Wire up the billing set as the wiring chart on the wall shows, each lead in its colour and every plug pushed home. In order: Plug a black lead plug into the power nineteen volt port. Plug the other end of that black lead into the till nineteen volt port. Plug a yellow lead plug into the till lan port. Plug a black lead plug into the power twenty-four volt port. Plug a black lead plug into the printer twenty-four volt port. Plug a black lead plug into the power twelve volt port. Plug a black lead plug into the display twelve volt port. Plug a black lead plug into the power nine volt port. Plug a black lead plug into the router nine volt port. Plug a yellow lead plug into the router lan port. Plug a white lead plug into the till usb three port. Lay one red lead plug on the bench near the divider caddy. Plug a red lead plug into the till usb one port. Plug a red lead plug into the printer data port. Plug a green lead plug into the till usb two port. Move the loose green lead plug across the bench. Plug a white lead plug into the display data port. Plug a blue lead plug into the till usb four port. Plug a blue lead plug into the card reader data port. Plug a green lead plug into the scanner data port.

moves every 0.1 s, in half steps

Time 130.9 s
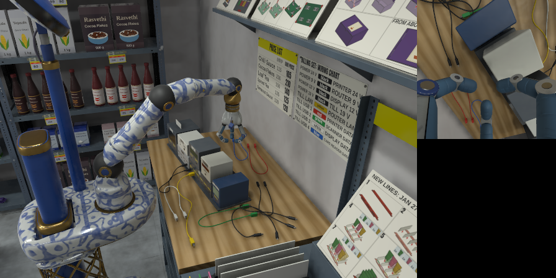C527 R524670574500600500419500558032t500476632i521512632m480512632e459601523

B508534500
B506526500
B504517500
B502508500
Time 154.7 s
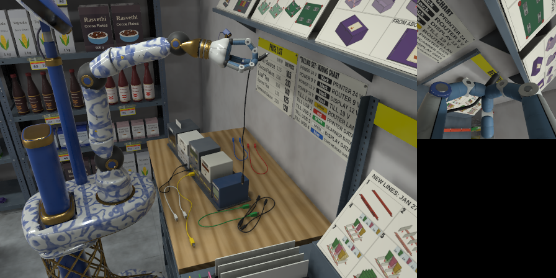C527 R538563501597517481492451413000t500491634i505503632m492506634e402580523

hold
hold
hold
hold
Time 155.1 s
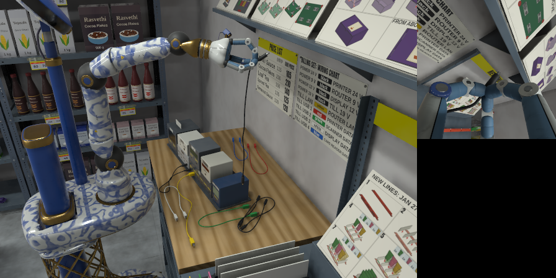C527 R538563501597517481492451413000t500491634i505503632m492506634e402580523

hold
hold
hold
hold
B500501500
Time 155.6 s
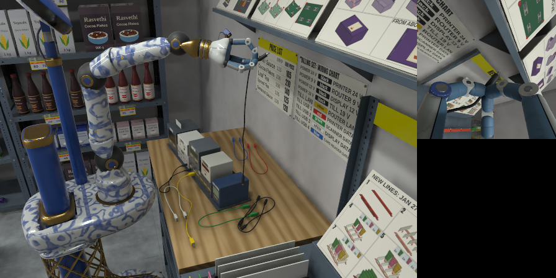C527 R538563501597517481492451413000t500491634i505503632m492506634e402580523

B500503500
B499506500
B498509500
B498512500
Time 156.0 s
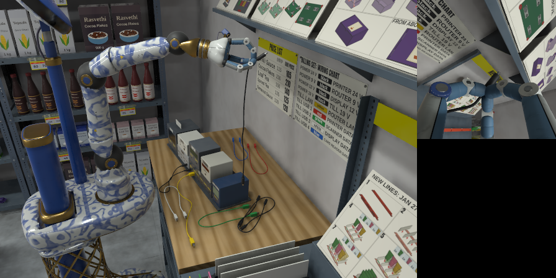C527 R537563503597517481492451413000t500491634i505503632m492506634e400580526

B497515500
B496519501
B496521501
B496524500
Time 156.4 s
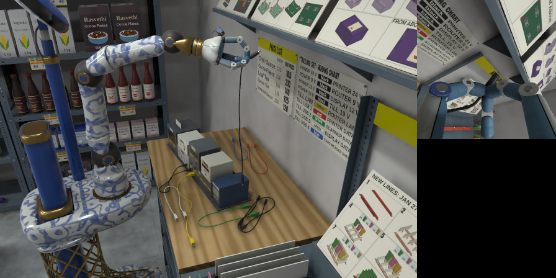C527 R532563510597517481492451413000t500491634i505503632m492506634e395580532

B495527500
B494530501
B494532501
R500500500 B494534500
